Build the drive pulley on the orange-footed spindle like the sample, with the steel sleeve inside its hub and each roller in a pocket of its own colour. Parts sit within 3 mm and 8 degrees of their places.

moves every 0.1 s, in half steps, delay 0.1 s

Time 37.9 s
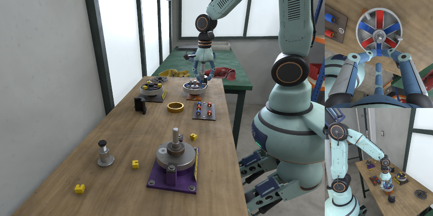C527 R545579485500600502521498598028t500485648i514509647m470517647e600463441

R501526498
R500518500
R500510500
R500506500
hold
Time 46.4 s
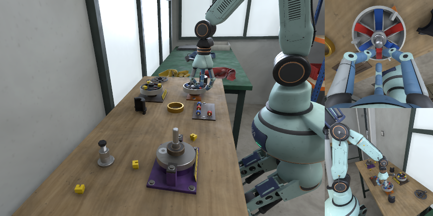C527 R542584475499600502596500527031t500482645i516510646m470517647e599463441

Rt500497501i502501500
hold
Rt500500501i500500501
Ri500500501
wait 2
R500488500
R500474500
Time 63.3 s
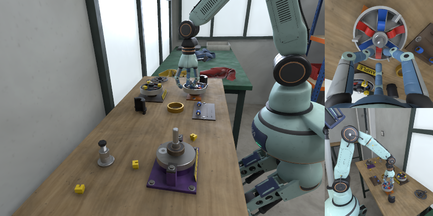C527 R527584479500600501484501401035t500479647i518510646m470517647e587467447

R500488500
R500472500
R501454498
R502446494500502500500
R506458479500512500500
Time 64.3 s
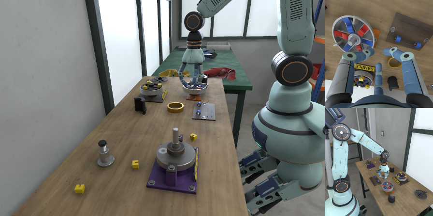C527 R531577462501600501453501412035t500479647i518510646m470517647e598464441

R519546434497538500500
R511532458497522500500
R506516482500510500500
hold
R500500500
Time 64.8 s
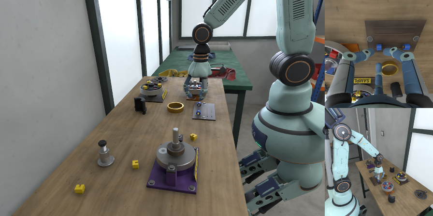C527 R535586449500600501433501425035t500479647i518510646m470517647e598464440

hold
hold
R500506500
R501514498498498499500
R501522498
R500528500500498500500
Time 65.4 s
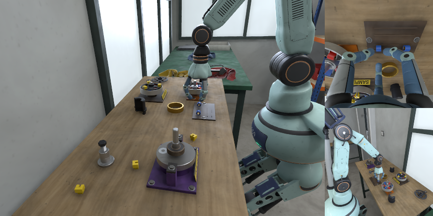C527 R535588449501600500434500425035t500479647i518510646m470517647e597464440

R502526501
R500518500
hold
hold
hold
Rt500505500i497498500
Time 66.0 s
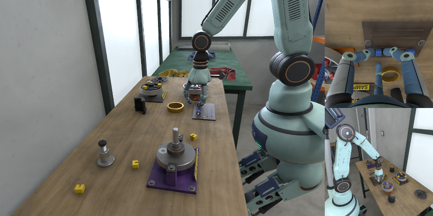C527 R535592449501600500435500424035t500479647i518510646m470517647e593465441

hold
hold
Rt500502500i497499500
Ri498499500
hold
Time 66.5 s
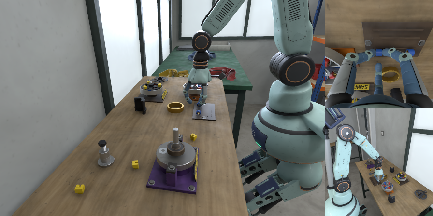C527 R535592449501600500435500424029t500484647i515508647m470517647e593465441

Ri497499500
Rt500501500i496498500
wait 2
Rt500502499i497498498
Ri498498498
R499500502i500499499
R499488502t500502499i501499499
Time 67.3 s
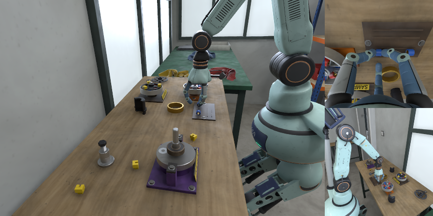C527 R535592449501600500435500424027t500484647i513508647m470517647e593465441

R500472503
R498448516499506502500
R495426534499514502500
R489420564500526500500
R482424597500540500500
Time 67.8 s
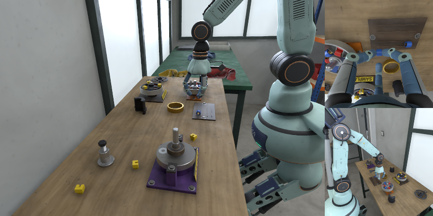C527 R534582453500600499431499428028t500485646i515508647m470517647e600463440

R480448620500548500500
R478474629498550499500
R480506613501544498500
R486530582501534498500
R494534548503520500500
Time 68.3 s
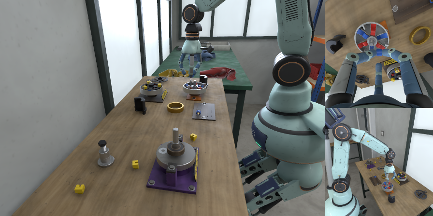C527 R530570482499600498408499461028t500485646i515508647m470517647e595465443

R497528520502508501500
R499516504
hold
R500500500
hold
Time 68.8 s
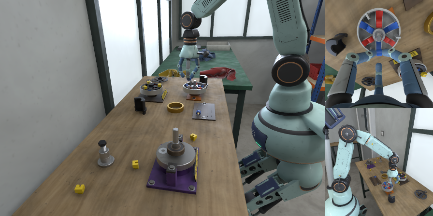C527 R529576489499600499405499470028t500485646i515508647m470517647e590466447

R500500500501502498500
R500504500501506498500
R502510501500510500500
R502518501500508500500
R502524501500504500500
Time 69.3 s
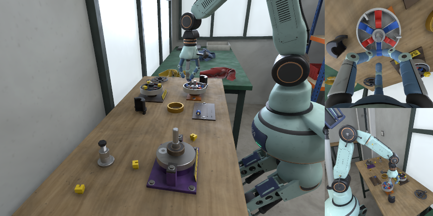C527 R529578489499600499403499475028t500485646i515508647m470517647e589467448

R501528498
R501526498
R500520500
R499512502
hold
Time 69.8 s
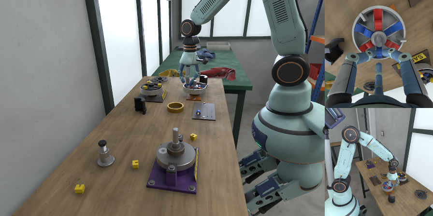C527 R529584489500600499403499476028t500485646i515508647m470517647e586468449

hold
hold
Rt500496499i503502500
hold
hold
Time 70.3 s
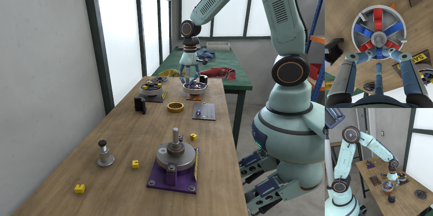C527 R529584489500600499403499476030t500484646i516509647m470517647e586468450

Rt500496501i503501500
Ri501501500
Rt500498501
hold
hold
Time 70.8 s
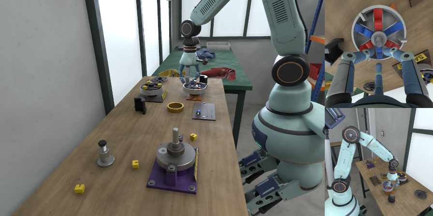C527 R529584489500600499403499476035t500479646i518511647m470517647e586468450

hold
R500488500
R501472498
R501454496
R500444490500498500500
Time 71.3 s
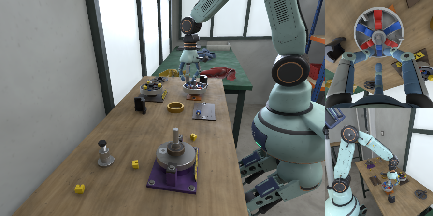C527 R529580489499600499403499476035t500479647i518511647m470517647e587467449

R500458470500492500500
R501476446500484500500
R504490418500476500500
R505498396500470500500
R504500385500466500500
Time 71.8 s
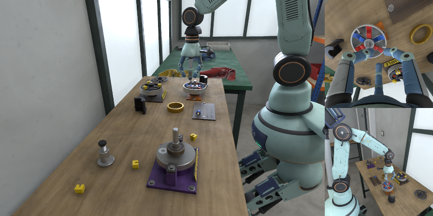C527 R530572474499600500407499462035t500479647i518511647m470517647e596464442

R504504381498466499500
R504516381498466499500
R504532381498464499500
R504548391498468499500
R502556407497474500500
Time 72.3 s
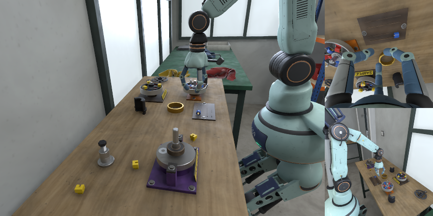C527 R530577442500600501424500435035t500479647i518511647m470517647e602463439

R502546434497482500500
R501532458498488499500
R502516481500494500500
R499504494499498502500
R500500500
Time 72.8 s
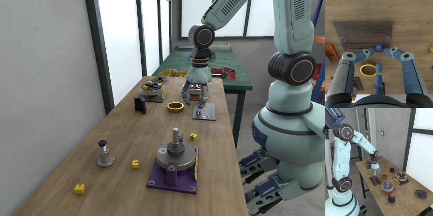C527 R531586429500600501433501425035t500479647i518511647m470517647e595464438

hold
R500502500
R500506500500498500500
R500512500
R500522500500498500500
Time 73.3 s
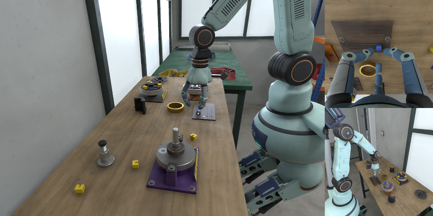C527 R531586429500600500434500425035t500479647i518511647m470517647e595464438

R500530500
R500526500
R500518500
hold
hold
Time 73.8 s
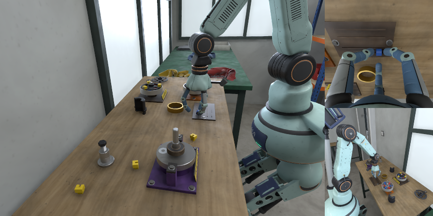C527 R531593429500600500435500424035t500479647i518511647m470517647e590466438

hold
Rt500505500i497498500
hold
Rt500505500
Ri497498500
hold
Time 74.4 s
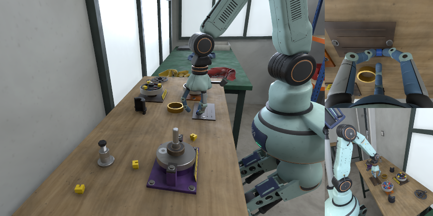C527 R531592429500600500434500424030t500484647i516509647m470517647e590466438

hold
Ri498498500
Ri497498499
Rt500501500i496497499
Ri495497498
Rt500502500
Rt500503499
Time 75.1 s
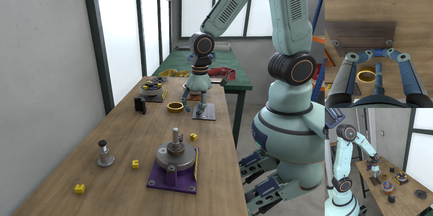C527 R531592429500600500434500424028t500484647i513507647m470517647e590466438

R499498502i498498498
R499488502i499499498
R500474503500498500500
R503450512500486500500
R504434525500474500500
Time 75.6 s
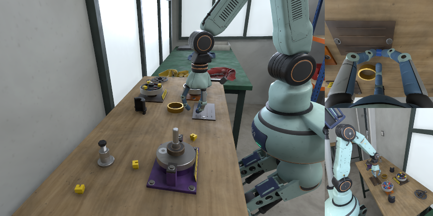C527 R531589430500600500435500424027t500485647i513508646m470517647e592465438

R503440542500456500500
R503456560500440500500
R504480568500430500500
R503494572502424501500
R504500575503422500500
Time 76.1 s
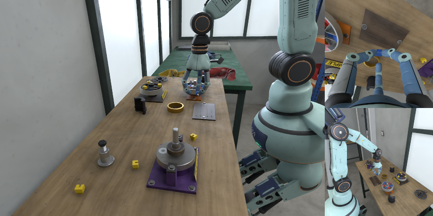C527 R532576443500600499475499403027t500485647i513508646m470517647e603463439

R504500578504422501500
R505500576503420502500
R505500574502422501500
R504502568502430501500
R502502557502440501500
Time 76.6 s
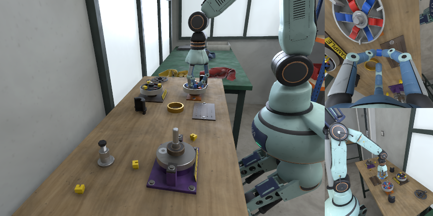C527 R533576463499600499546500411027t500485647i513508646m470517647e601463440

R502500541503456500500
R501500526503474500500
R502500511502488501500
hold
hold
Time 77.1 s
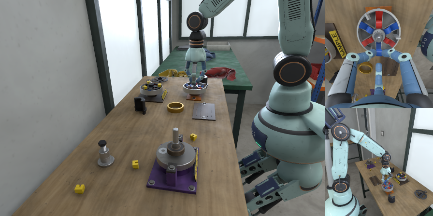C527 R534576473499600500574500433027t500485647i513508646m470517647e598464441

hold
R498504499503494502500
R497510500505490504500
R499518502503494502500
R499526502502496501500
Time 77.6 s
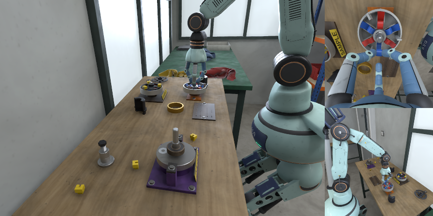C527 R534577473498600502577503436027t500485647i513508646m470517647e598464441

R499530502
R500528500
R500520500
R500512500
R501506498
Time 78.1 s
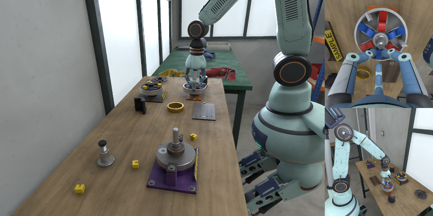C527 R533584474497600502578504437027t500485647i513508646m470517647e594465443

hold
hold
hold
Rt500496499i503502500
hold
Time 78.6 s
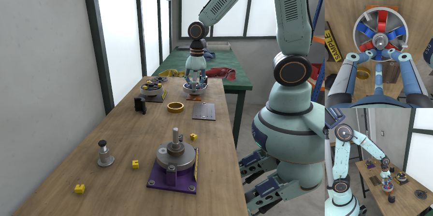C527 R534585473497600502578504437028t500485647i513509646m470517647e594465443

hold
Rt500495500i504502500
Rt500497501i503501500
Rt500499501
Ri504501501
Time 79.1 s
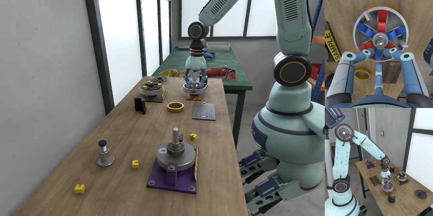C527 R533585473497600502578504437034t500479646i517511646m470517647e594465443

Ri504502501
Ri505502502
hold
Ri503501502
Rt500499500i501500501
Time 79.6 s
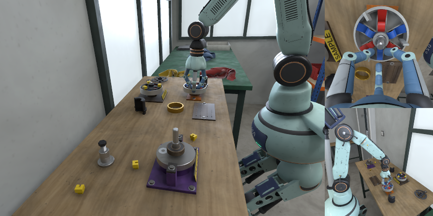C527 R533585473497600502578504437035t500480647i519512646m470517647e594465443

hold
Rt500498500i499499500
Rt500497500i499499499
Rt500497501i498498499
hold
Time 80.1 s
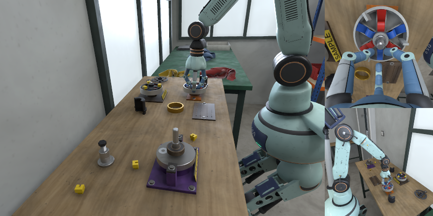C527 R534585473497600502578504437035t500479646i518511646m470517647e594465443

Rt500499502i500500499
Rt500500501i501501500
Rt500502501
Rt500503500
Rt500503499i502502501
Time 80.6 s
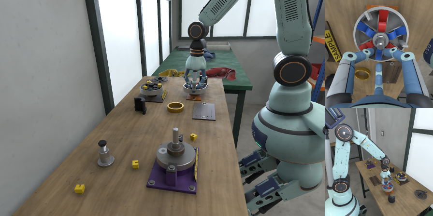C527 R533585473497600502578504437034t500479648i517510645m470517647e594465443

Rt500500499i502502502
hold
Ri503501502
Rt500499500
Ri504500500
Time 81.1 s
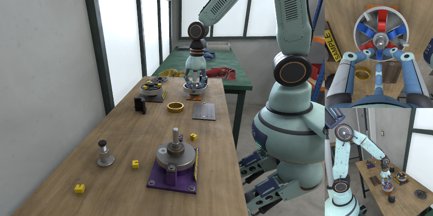C527 R533585473497600502578504437035t500480647i518512647m470517647e594465443

Ri504499500
Ri503499499
Rt500499500i502498499
Rt500498500i501499499
Ri499500500
